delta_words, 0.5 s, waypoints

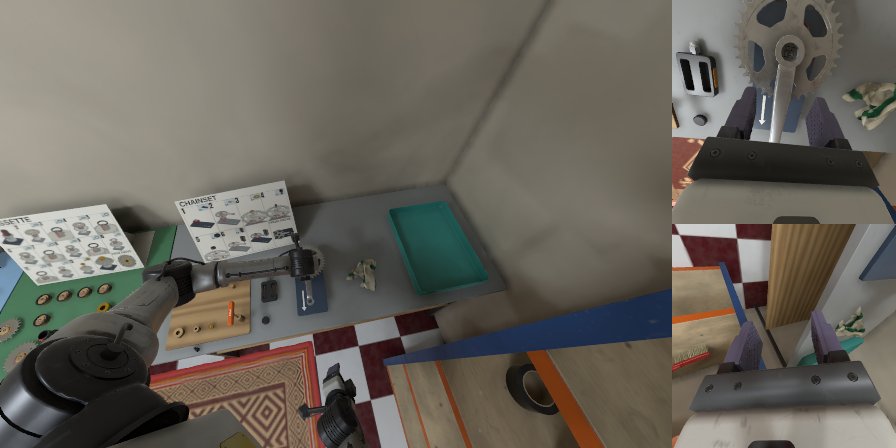R 11 859 -22, 5 88 47, -50 -39 77, 60. L -111 791 318, -6 95 30, 99 1 16, 60. Base. Head 35 57. Camera 949, 0 84 54, 100 0 0

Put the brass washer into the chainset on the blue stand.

R right 1 down 1 tipaway 0 L left 110 up 32 near 52 tipaway 8 ccw 25 tipright 15 close 20 B500500500 E501500
